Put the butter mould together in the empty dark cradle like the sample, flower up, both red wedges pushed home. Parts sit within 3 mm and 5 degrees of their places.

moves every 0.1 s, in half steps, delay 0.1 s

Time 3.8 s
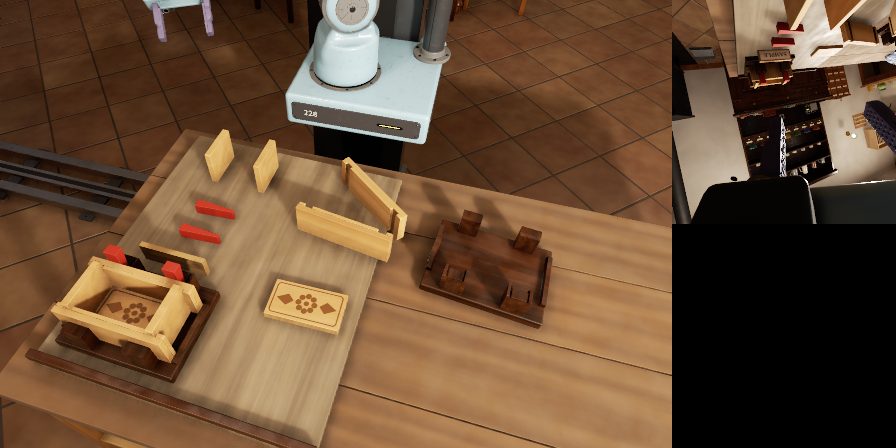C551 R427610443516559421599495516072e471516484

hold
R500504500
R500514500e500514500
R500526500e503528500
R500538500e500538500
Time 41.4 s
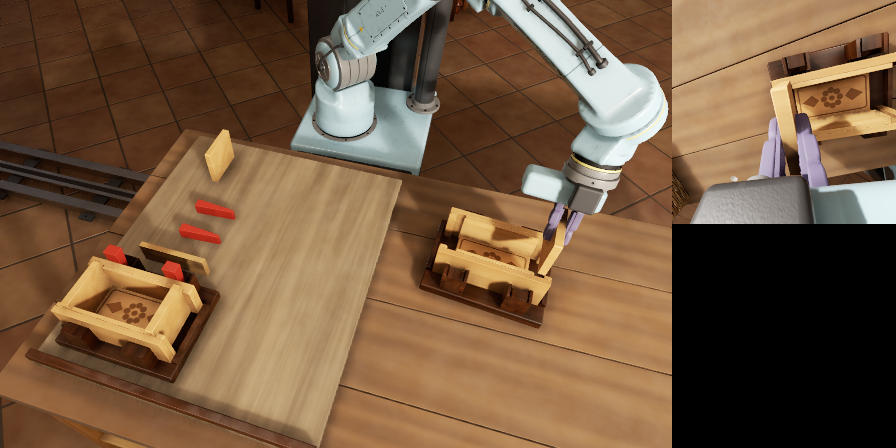C551 R584639353487594468408500539011e542570432

R503518508
R502522504
R500528500
R500534500
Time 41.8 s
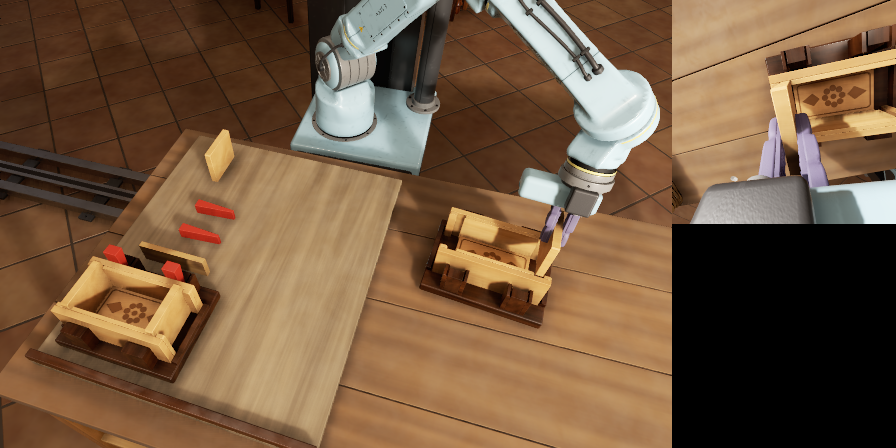C551 R585643354487594468407500538011e543571432

R500538500
R500540500
R500538500
R500534500
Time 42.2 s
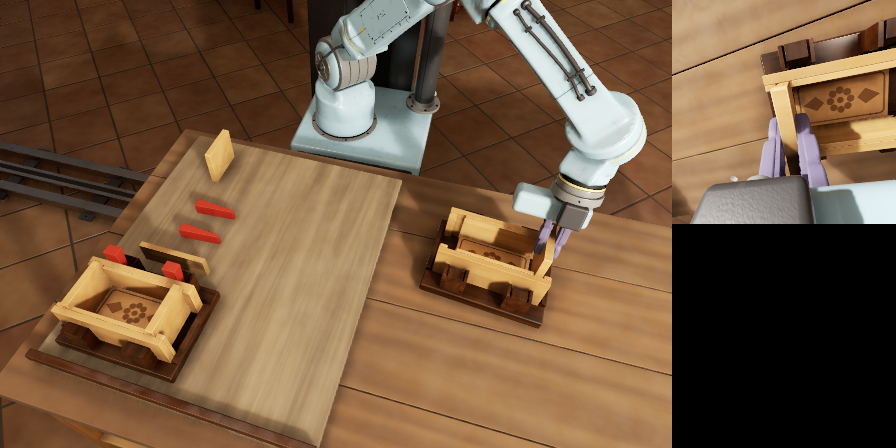C551 R585652354487594468407500538011e544573430

R500526500
R500518500
R500512500
R500508500
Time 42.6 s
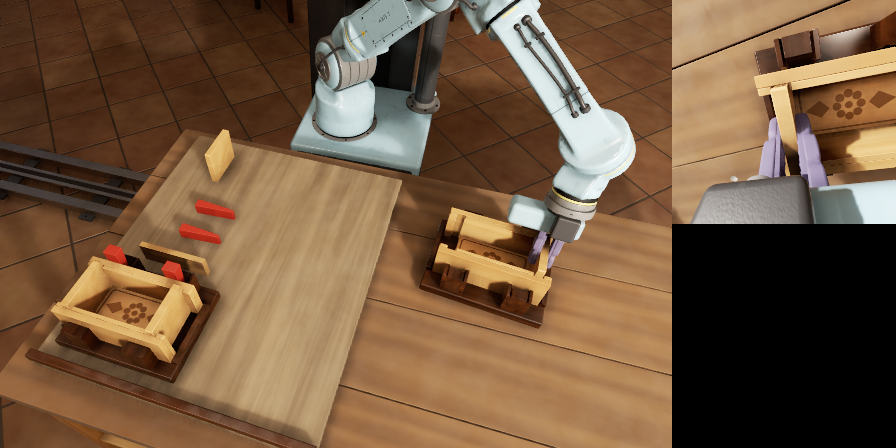C551 R585657354487594468407500538011e545574429

hold
hold
R500502500502500501523
hold
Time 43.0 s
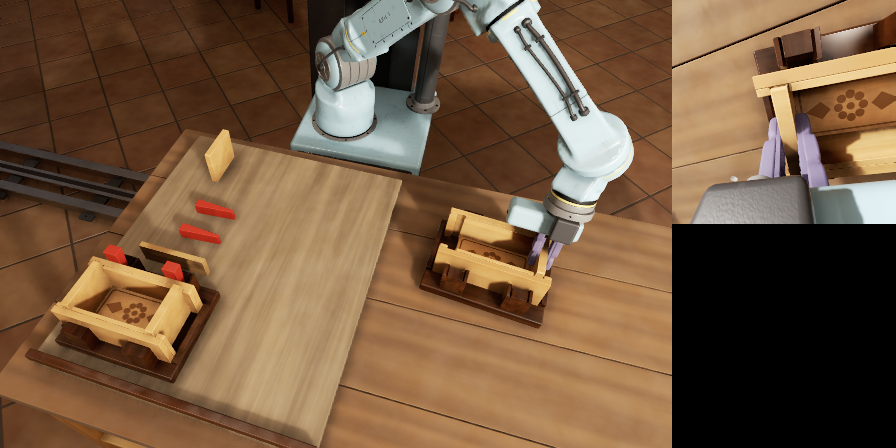C551 R585657354487594469407500538014e545574428

hold
hold
hold
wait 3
R501498498
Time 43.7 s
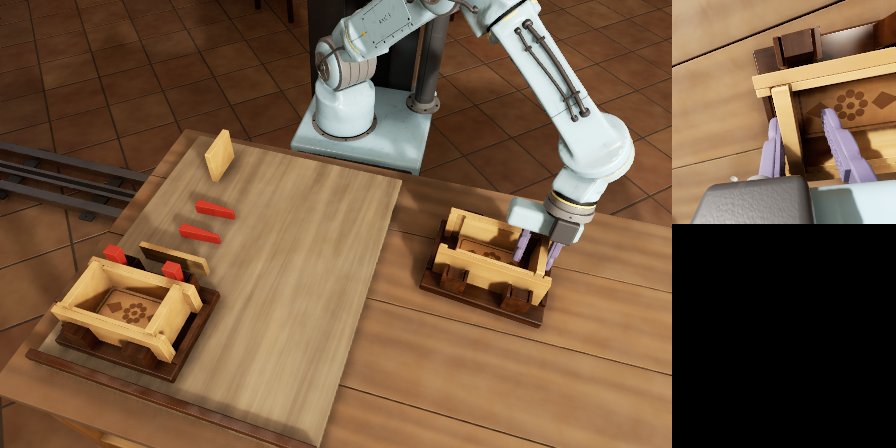C551 R585657354487594469407499538034e545574428

R504492498
R504478498
R502458501
R497432503
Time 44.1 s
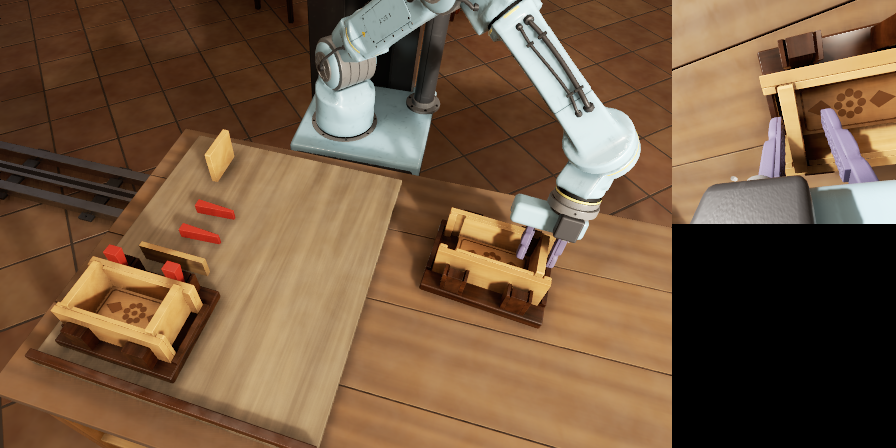C551 R586652354487594469407499538034e545573429

R490414505
R459426520
R427450535
R410470544500498500500
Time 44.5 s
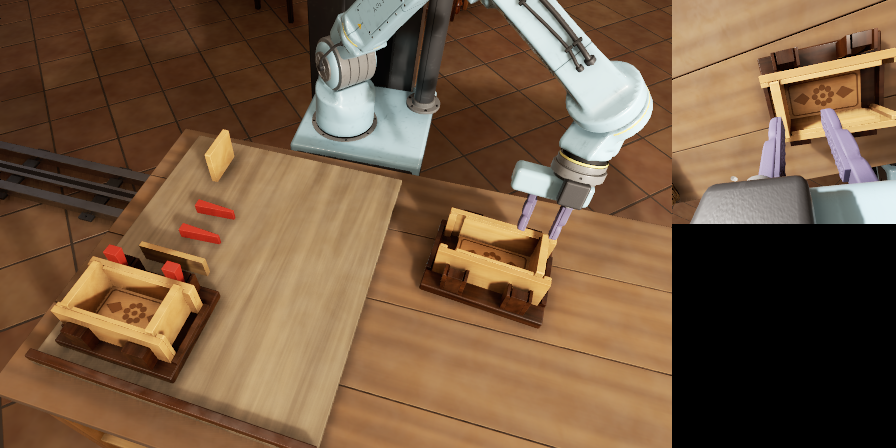C551 R577637358487594468407499537034e537564437

R408482545
R407488547
R406492548500498500500
R404494547
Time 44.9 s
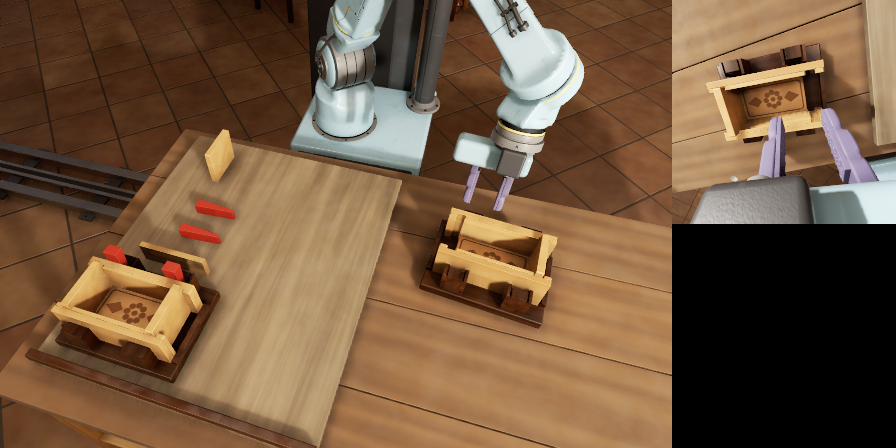C551 R557634368488594468407500536034e525554450

R404494547
R406496545
R404498547502498501500
R404500547
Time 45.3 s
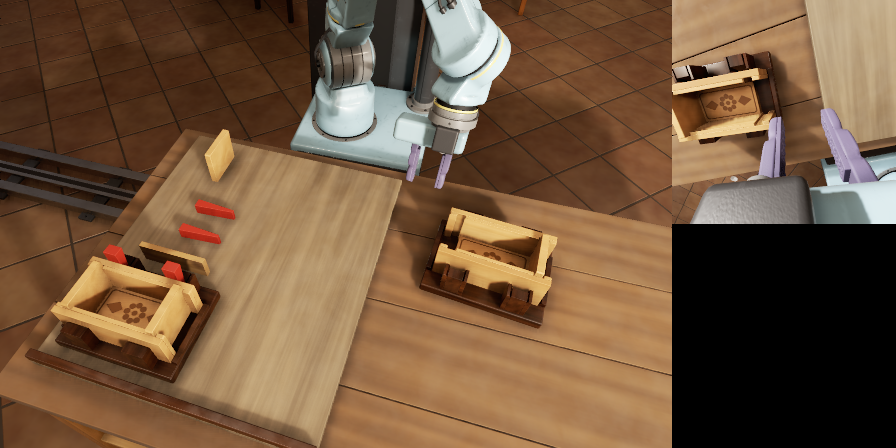C551 R536633379488594468406500535034e515549464

R407500547
R404500547
R407502547500498500500
R406504548
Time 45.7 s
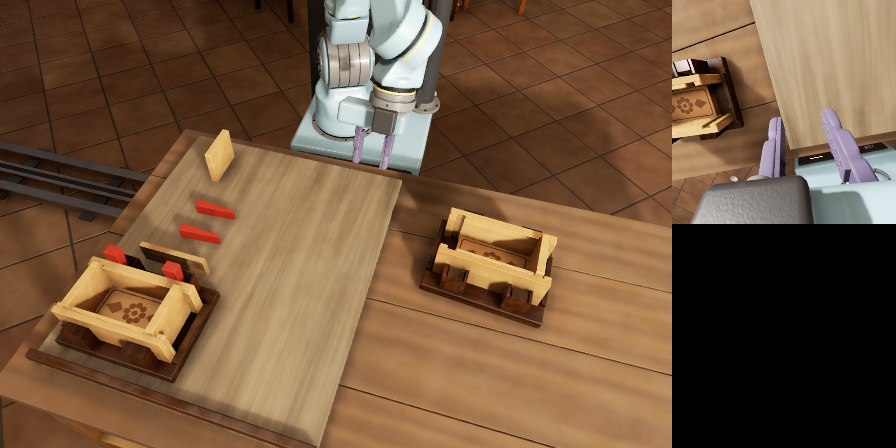C551 R515633389488594468406500534034e510546477

R404504547
R406504545
R404504547502498501500
R403506548
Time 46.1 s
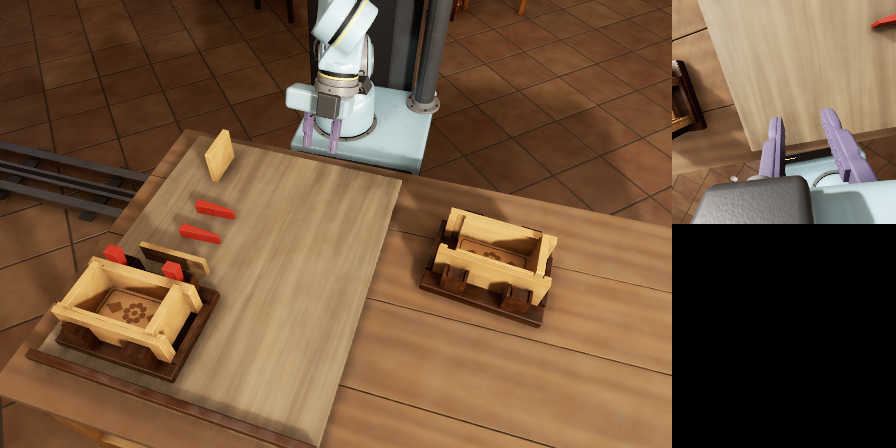C551 R494634400489594468406500533034e507545487

R407508547
R407510547
R406510545500498500500
R404512547
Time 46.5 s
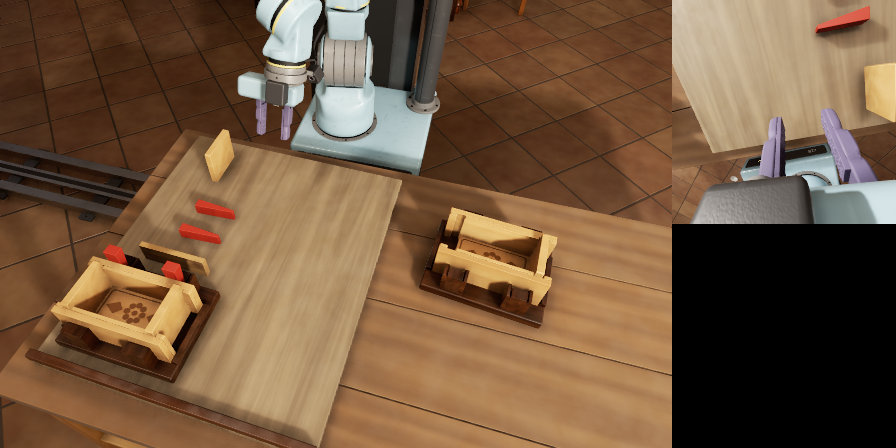C551 R473636410489594468405500533034e505545491

R407514547
R408518545502498501500
R411522542
R433524532499498502500
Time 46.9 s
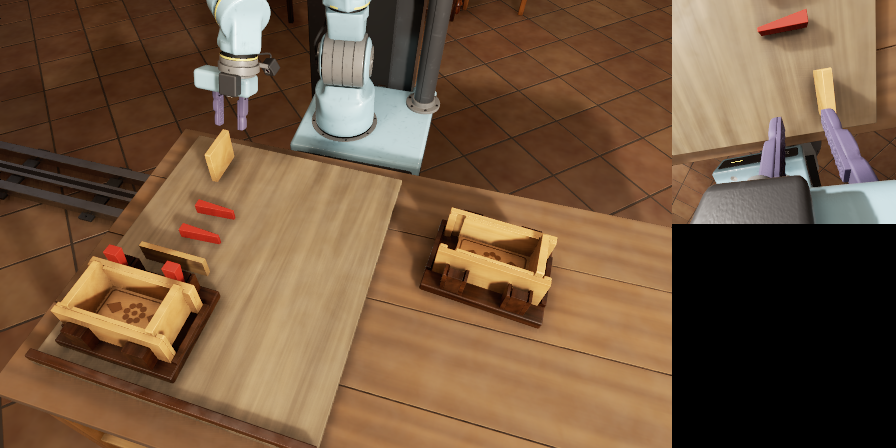C551 R454640420490594468405500532034e503545488

R455524522
R480516511
hold
R500500500
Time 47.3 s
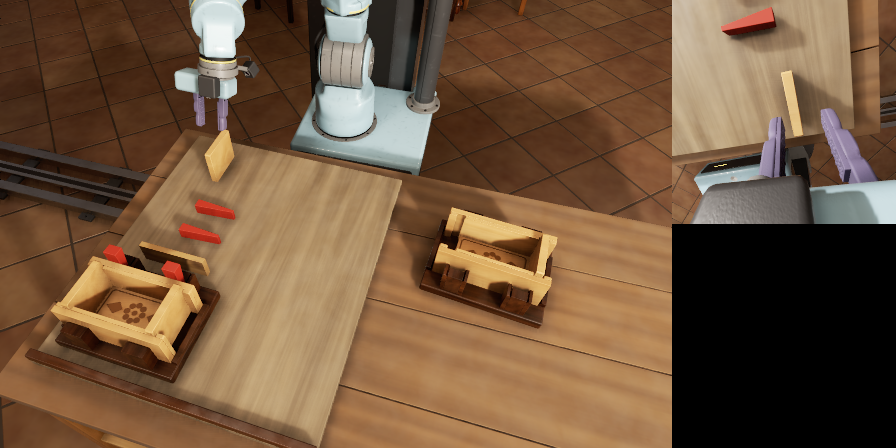C551 R447643423489594467405500531034e501546484

hold
hold
hold
R500514494
R499528492
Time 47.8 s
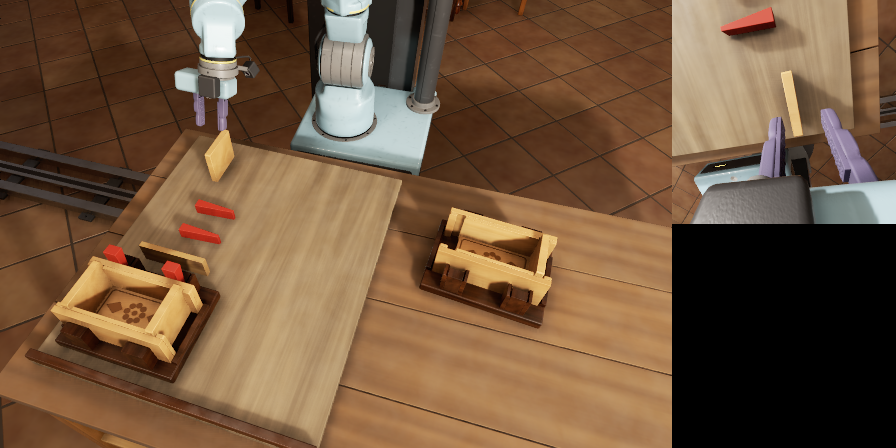C551 R447644422489594467405500531034e501546482

R498538490
R498542493
R497546492
R495544493
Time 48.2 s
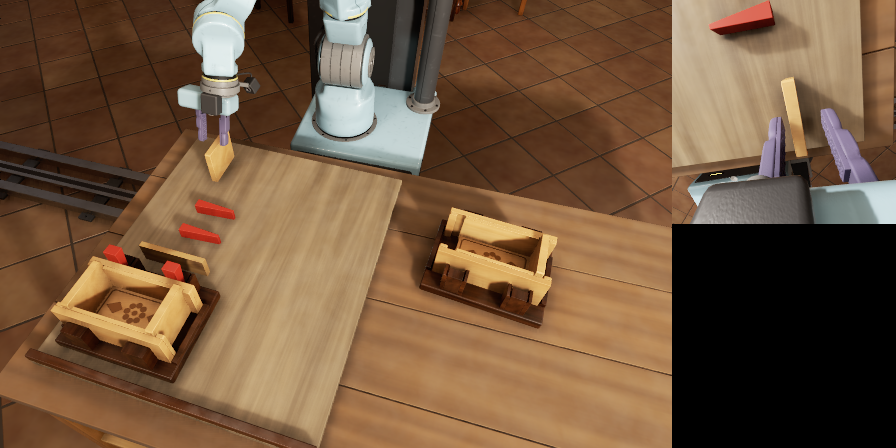C551 R447654421489594467405500531034e498547472

R495530496
R496512499
R497502500
hold
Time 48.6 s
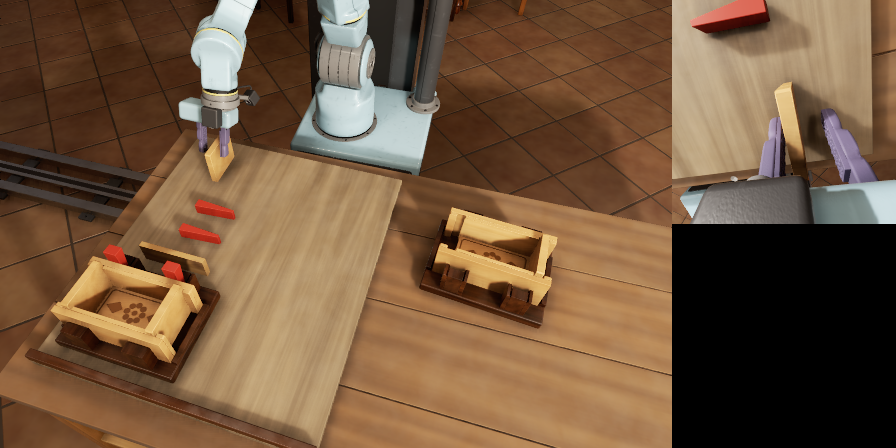C551 R446658420489594467405500531034e496548468

hold
R500500500500500500466
hold
hold
hold
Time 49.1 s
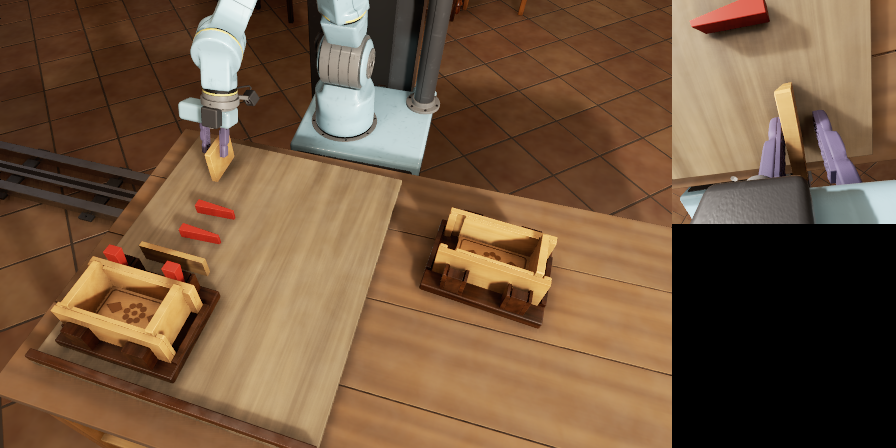C551 R446658420489594467405500531014e496548468

hold
hold
hold
hold
R500478500
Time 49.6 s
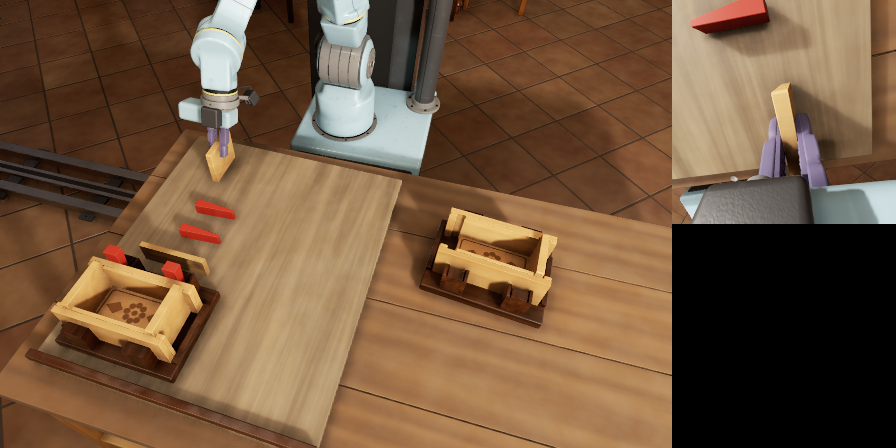C551 R446658420489594467405500531011e496548468

R506454500
R529440488
R556440472501502498500
R579448460
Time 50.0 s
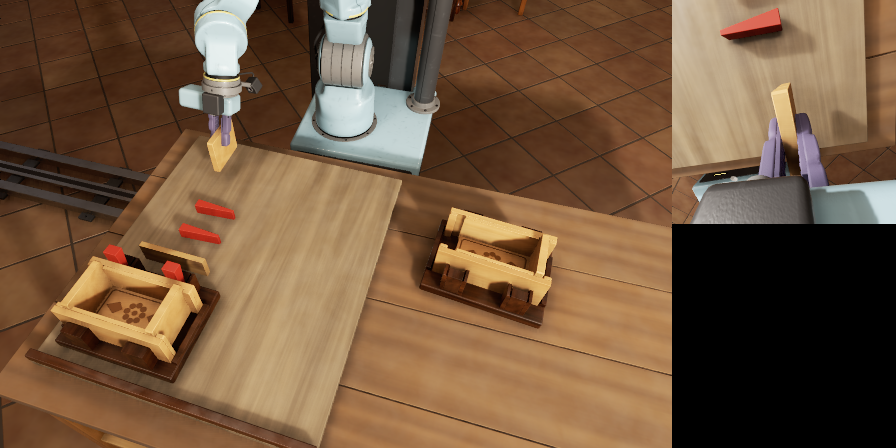C551 R452646417489594468405500532011e501546480

R589462455500502500500
R593474450
R596478450500502500500
R597480452500504500500
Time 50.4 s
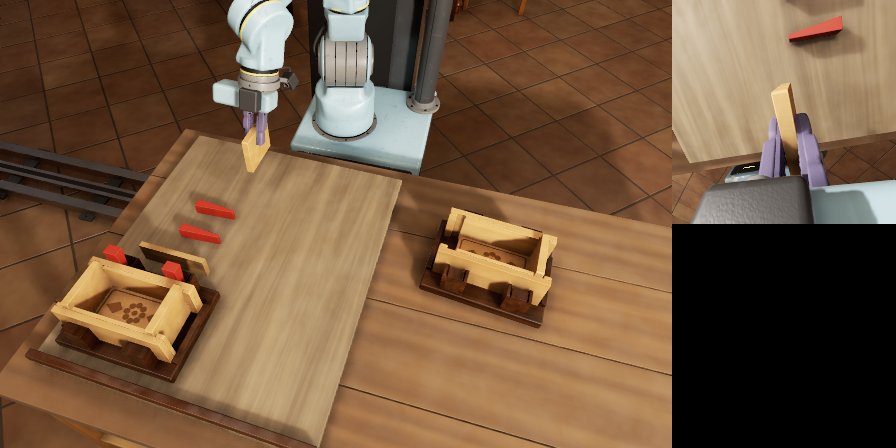C551 R472639406488594468405499533011e504545486

R596482453
R596486450498502499500
R597488449
R598488450500502500500
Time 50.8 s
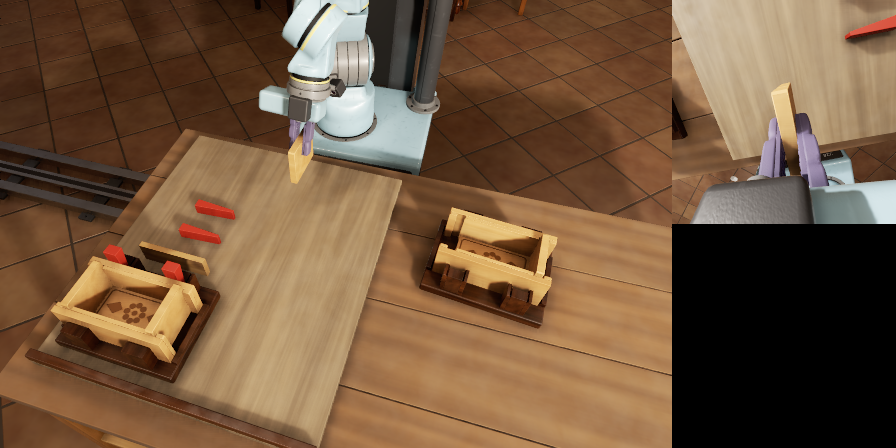C551 R494636396488594468406499534011e507546482

R597490452
R597492452498502499500
R598494450498502499500
R597496449500502500500
